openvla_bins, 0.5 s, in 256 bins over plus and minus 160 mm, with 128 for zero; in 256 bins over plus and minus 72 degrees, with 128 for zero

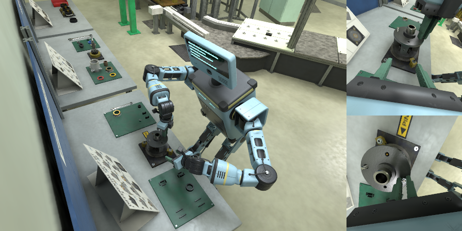R -50 109 1333, -5 72 69, 46 -59 66, 12. L -4 219 1236, -56 -11 82, 78 -41 48, 64. Base. Camera 1134, 5 -72 -69

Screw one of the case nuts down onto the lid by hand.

128 129 127 127 138 138 54 128 128 128 128 128 128 149 128 128 128
